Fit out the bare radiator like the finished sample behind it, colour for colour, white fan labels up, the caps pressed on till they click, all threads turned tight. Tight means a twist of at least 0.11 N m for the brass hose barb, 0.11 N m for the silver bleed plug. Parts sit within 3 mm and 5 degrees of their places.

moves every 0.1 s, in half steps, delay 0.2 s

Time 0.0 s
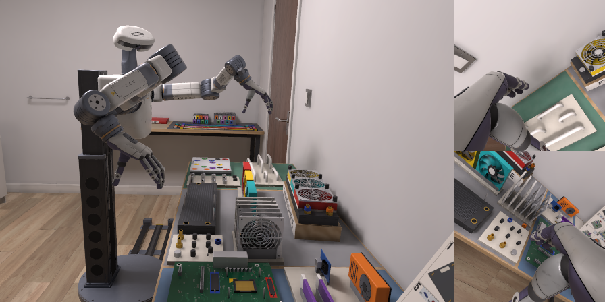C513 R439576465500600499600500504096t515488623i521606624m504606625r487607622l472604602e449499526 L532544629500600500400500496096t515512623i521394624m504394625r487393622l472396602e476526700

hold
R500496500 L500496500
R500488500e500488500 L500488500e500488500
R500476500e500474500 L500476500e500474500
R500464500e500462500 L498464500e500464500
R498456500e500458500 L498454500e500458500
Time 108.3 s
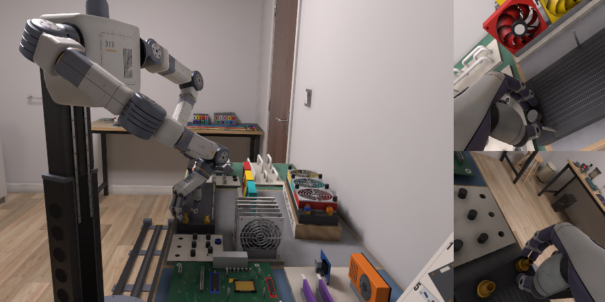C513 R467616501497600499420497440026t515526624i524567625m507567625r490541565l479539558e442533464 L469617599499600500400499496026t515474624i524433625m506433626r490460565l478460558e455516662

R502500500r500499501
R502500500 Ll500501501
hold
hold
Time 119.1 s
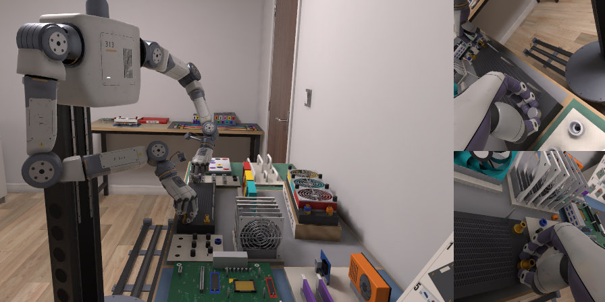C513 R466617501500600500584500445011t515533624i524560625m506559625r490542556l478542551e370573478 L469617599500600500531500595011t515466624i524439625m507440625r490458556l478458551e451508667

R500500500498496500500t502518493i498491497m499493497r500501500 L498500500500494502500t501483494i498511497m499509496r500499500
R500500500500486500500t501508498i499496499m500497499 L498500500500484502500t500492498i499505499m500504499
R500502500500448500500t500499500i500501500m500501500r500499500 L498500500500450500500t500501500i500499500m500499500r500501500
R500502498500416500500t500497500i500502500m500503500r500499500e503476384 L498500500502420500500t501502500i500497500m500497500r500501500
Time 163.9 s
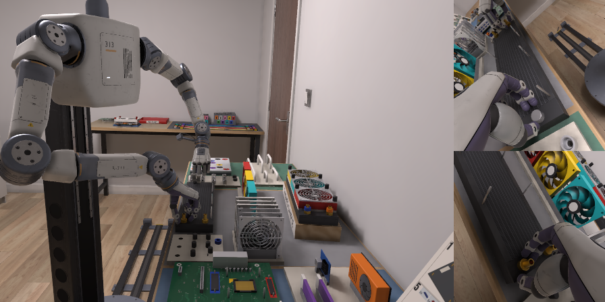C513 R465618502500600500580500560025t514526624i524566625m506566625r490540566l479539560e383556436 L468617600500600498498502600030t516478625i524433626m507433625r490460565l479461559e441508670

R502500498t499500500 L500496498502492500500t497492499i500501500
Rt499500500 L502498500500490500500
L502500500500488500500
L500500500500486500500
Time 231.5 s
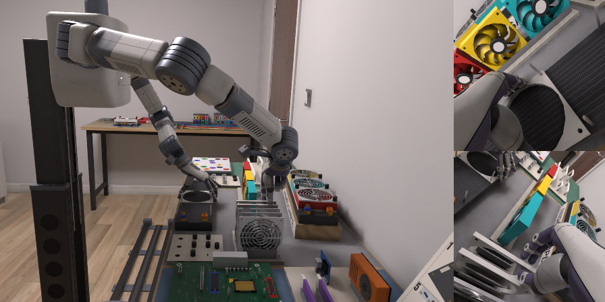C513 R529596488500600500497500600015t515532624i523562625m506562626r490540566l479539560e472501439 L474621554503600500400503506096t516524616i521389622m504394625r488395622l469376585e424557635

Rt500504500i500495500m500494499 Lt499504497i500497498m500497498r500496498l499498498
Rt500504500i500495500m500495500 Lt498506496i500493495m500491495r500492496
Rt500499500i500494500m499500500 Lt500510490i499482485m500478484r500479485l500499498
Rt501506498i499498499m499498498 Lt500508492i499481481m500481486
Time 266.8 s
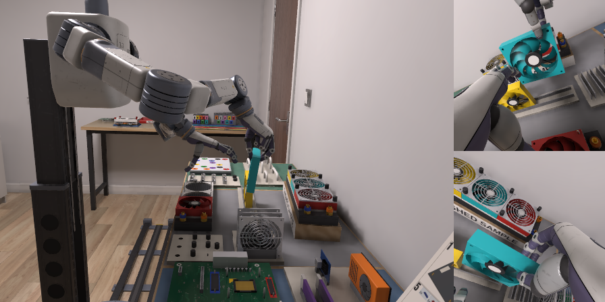C513 R522566510486598515598517486019t515530624i525563625m506564625r490541557l478541552e464517433 L490579525524595482405519475096t515536607i521371608m504370609r487370605l469376585e436562606

R516484491523522523500 L552432510479478479500e518492489
R514484491521522523500 L550434510479478481500e515494485
R514482491521522523500 L552432510479478481500e517492483
R514484491521522523500 L552434510479478479500e517490481
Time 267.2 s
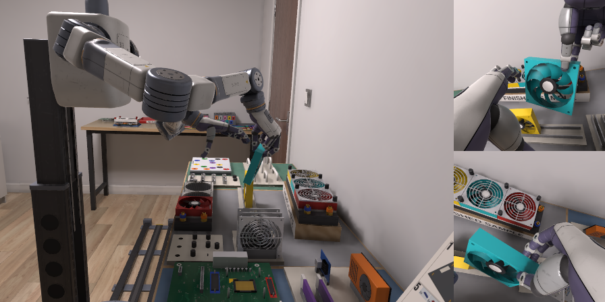C513 R525561509473590534590537475019t516529624i523564625m506563624r490542556l478542551e464516433 L502564527542587473414528456096t515536607i521371608m504370609r487370605l469376585e440560604

R512486491523524523500 L558442506479478479500e519490477
R512486493523522523500 L566462497479480481500e519490473
R514484491521522523500t502533486m500485494r500501500 L566490489485486487500e515490473
R514484491521522523500 L557520484494492494500e509494478
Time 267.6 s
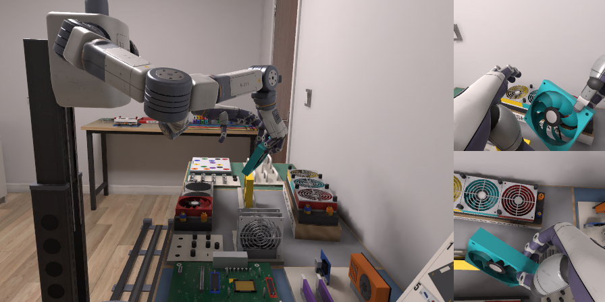C513 R527558509465577553576556468019t516529624i523564625m506563624r490542556l478542551e464517434 L515550529558575468427531439096t515536607i521371608m504370609r487370605l469376585e444558599

R510488496517518517500 L535528484498498498500e505498486
R504494498508508508500 L514518491
R500496500504502502500
hold
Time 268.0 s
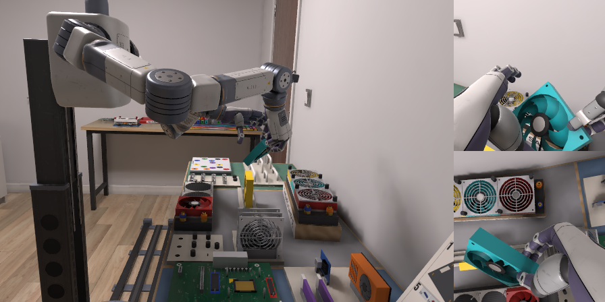C513 R530555508463565567563570466019t516529624i523564625m507563625r490543556l478542551e465517435 L525553526563570468432531434096t515536607i521371608m504370609r487370605l469376585e446557596

R498500500
hold
hold
hold
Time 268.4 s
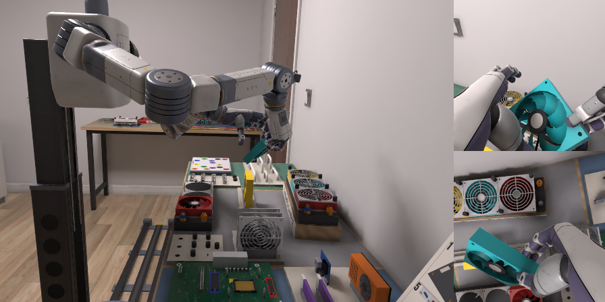C513 R530554508463564568562571467019t516529624i523564625m507563625r490543556l478542551e464517434 L525554526563570468432531434096t515536607i521371608m504370609r487370605l469376585e446557596

R498500500 L498500500
hold
hold
hold
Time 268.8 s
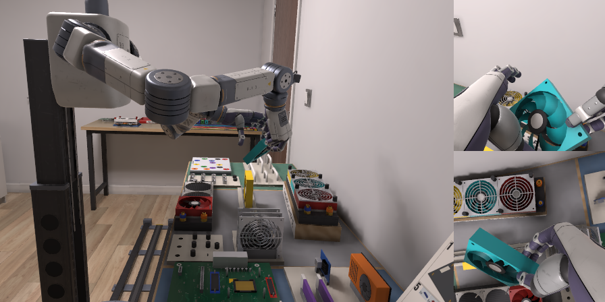C513 R529554508463564568562571467019t516529624i523564625m507563625r490543556l478542551e464517434 L525554526563570468432531434096t515536607i521371608m504370609r487370605l469376585e445557596

L508516494492496504500t500495505i500506505m500506505r500505504l502505505
L517530487486492507500
L523534485490494504500i500506504m500506504r500505504l502505505
L523528487496498502500t500497502i500505504m500506504r500505504l500505505
L516518491t500497502i500504504m500505504r500504504l500505505
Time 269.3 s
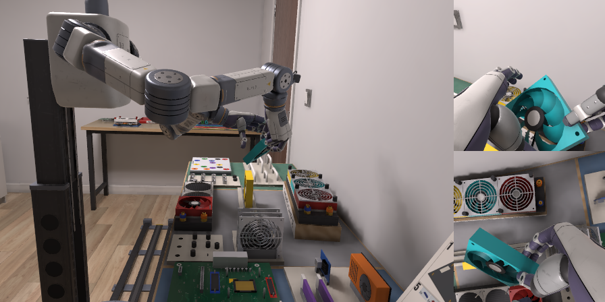C513 R529555508463564568562571467019t516529624i523564625m507563625r490543556l478542551e464517434 L527558524562570465433525430096t515532611i521376612m504376614r487374609l472383592e445558592

Lt500497502i500504503m500505504r500504504l500505504
Lt500497502i500506504m500505503r500505504l500505503
Lt500497502i500506504m500505504r500506504l500504503
Lt500497502i500505503m500505503r500507504l500505503
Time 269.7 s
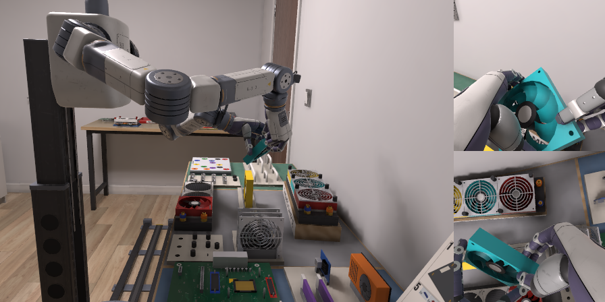C513 R530555508463564568562571467019t516529624i523564625m507563625r490543556l478542551e464517434 L530561522562570465433524429096t515528614i521381616m504382619r487380614l472390598e445558591

Lt500496503i500501500m500505503r500506504l500505503
L500500500t500495503i500500499m500506503r500506503l500504503
Lt500495503m500501500r500506503
Lt500497501i500501501m500501500r500502501l500498499
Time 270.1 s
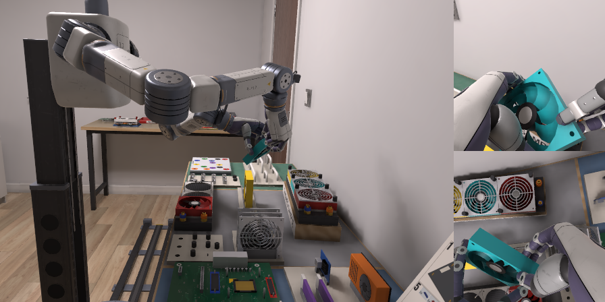C513 R529555508463564568562571467019t516529624i523564625m507563625r490543556l478542551e464517434 L530561522562570465433524429096t515523617i521385619m504388622r488388619l472396602e445558591

Lt500491503i500505503m500504501r500503501
Rt501533485m499486494 Lt500484505i500509504m500507502r500505501
Lt500483505i500510504m500508502r501506502
Rt500525490i499486495m499489496 Lm501509501
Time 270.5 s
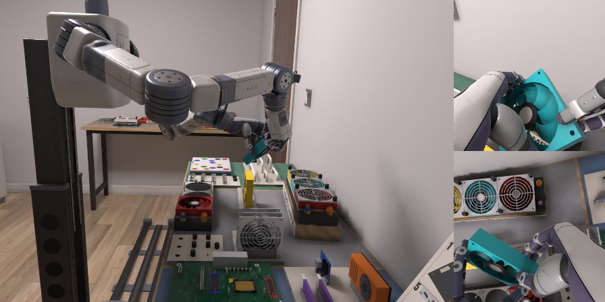C513 R530554508464564568562571467019t516530624i523564625m507563625r490543556l478542551e464517434 L530561522562570465433524430096t515519619i521386619m504388623r487388619l472394601e445558591

Rt500509498i500495499m500496499
Rt500499500i500501500m500501500 Lr500507502
Rt500497500i499503500m500503500 Li499510503
Rt500495500i499505500m500505500
Rt500489500i500510500m500511500r500500503l500498504 Lt498485503i500510503
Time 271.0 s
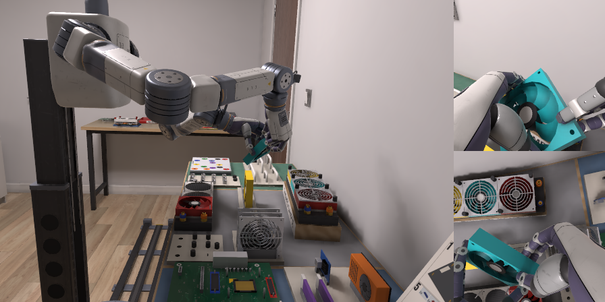C513 R530554508463564568562571467022t516528624i523566626m506565625r490543556l478542551e464517434 L530561522562570465433524430096t516518620i521386619m504388623r487388620l472394601e445558592

Rt500492500m500510500r500499504l500499503
Rt499496500i501504499m500504500r500498507l501498505
Rl501500503 Lt496487503i500511504m500510502r501507502
Ri500499500r500501503l500500503
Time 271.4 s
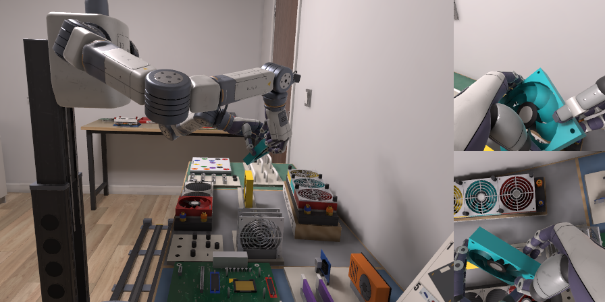C513 R529554508463564568562571467042t516519624i523575626m506576625r490542560l478540554e464517434 L530561522562570465433524429096t517517620i521386619m504388622r487388619l472394601e445558591

R502498496r500500502l500500502
R509486484
R515472471498498500500l501500501 L494502502502502500500
R517470475494494494500r500499501l501500501 L471516515510510508500t496488503m501510502
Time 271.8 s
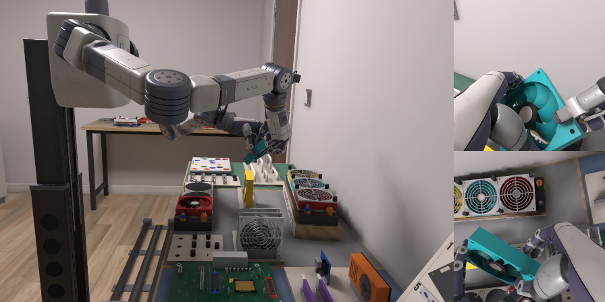C513 R530554507463564568562571467041t515519624i523575625m506575625r490541564l478540558e464517434 L530561522562570465433524429096t516517620i521386619m503388622r487388619l472394601e445558591

R512480491490490488500 L443530530519518515500e482510557
R499502522483484483500r500500501l500499501 L430538541521524519500e479508569
R486522549479480479500 L430540541521524519500e477508567
R481532561479478477500 L428542541523524519500e475506563
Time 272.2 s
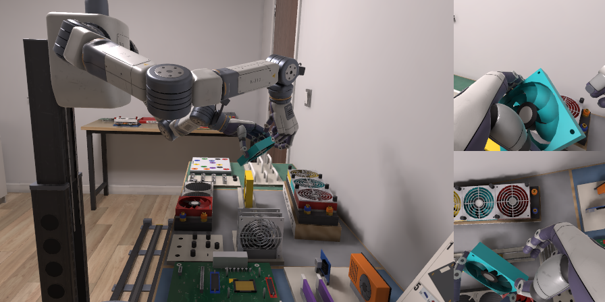C513 R533549503464569562568565467041t515519624i523574626m506575625r490540566l479540559e466514434 L522566526554577466425525438096t515518620i521386619m504388623r487388619l472394601e441560601

R482534559479478477500 L430542539523524521500e477502561
R482534559479478477500 L430542537523526521500e476498559
R480534559479478477500 L430540537523526519500e478496557
R480534559479478477500 L428540537523524519500e480494551
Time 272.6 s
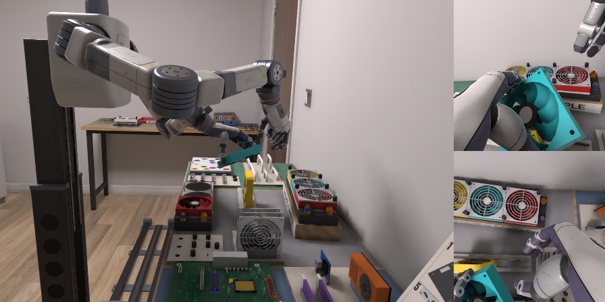C513 R529557515468584544583547471041t515519624i523574626m506575625r490540566l478539559e469516440 L506575535536589472412521457096t515518620i521387619m504388623r487388619l472394601e436560614

R480534559479478477500 L430540537523524519500t496489503m501510502r501507502e480492547
R480534559479480477500 L430542537523524521500e480490545
R480534559479480477500 L429542535523524521500e482490543
R480536559479478477500 L429544535523524519500e482490539
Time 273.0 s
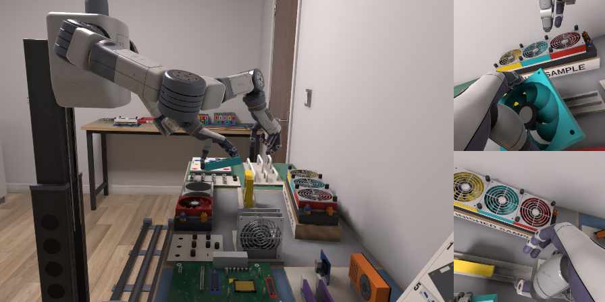C513 R525564527478594525594528479041t515519624i523574626m506575625r490540566l478539559e472518448 L489585544518597483404514477096t515519619i521387619m504388623r487388619l472394601e431559625

R480540559479478477500 L433550535523522519500e481490535
R480550557479478477500 L451554526517516513500
R482562551481480479500 L473554513508510508500
R487568533489488486500 L490534504
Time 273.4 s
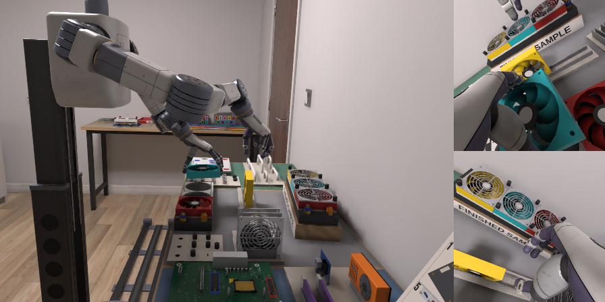C513 R522573539492599508599508492041t515519624i523574626m506575625r490540566l478539559e474521459 L474595551503600498400502495096t514519619i521387619m504389623r488389619l472394601e427557633

R495566512496496494500e493526520 L498512500t498488503i499509503
R500542500
hold
L500498500
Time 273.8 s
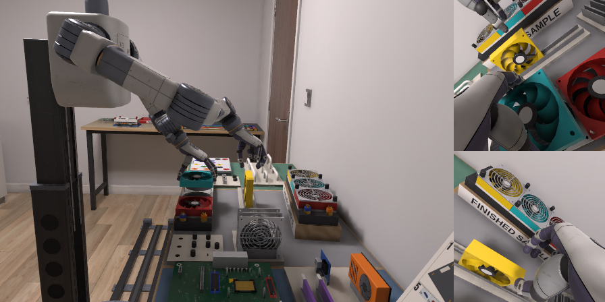C513 R520587544500600500600500500041t515519624i523574626m506575625r490540566l478539559e473526464 L472601553500600500400500498096t515519619i521387619m504389623r488389619l472394601e425557633

hold
hold
hold
hold
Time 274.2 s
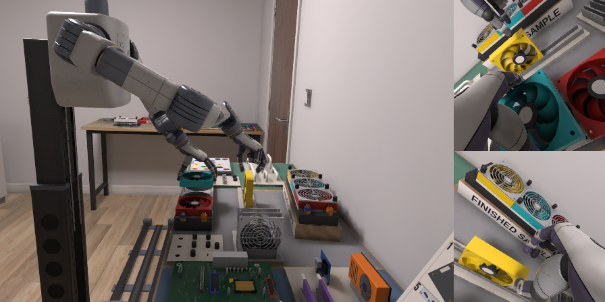C513 R520587544500600500600500500041t515519624i523574626m506575625r490540566l478539559e473526464 L472601553501600500400501498096t515519619i521387619m504389623r488389619l472394601e425557633

R502498500 L500498500
hold
hold
hold
R500512500 L502510500502502500500
